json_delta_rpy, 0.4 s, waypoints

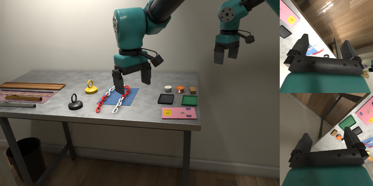R 675 -217 199, 0 0 -100, 0 100 0, 94. L 714 246 210, 0 0 -100, 0 100 0, 94. Camera 197 604 475, 73 -54 -43, -62 -79 -6

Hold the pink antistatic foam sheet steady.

{"right": {"position": {"x": 0.8, "y": 10.6, "z": -2.1}, "rotation": {"roll": 0.0, "pitch": 0.0, "yaw": -2.0}, "grip": 0.78}, "left": {"position": {"x": 2.9, "y": -8.3, "z": -4.0}, "rotation": {"roll": -1.8, "pitch": 0.5, "yaw": -1.0}, "grip": 0.72}}
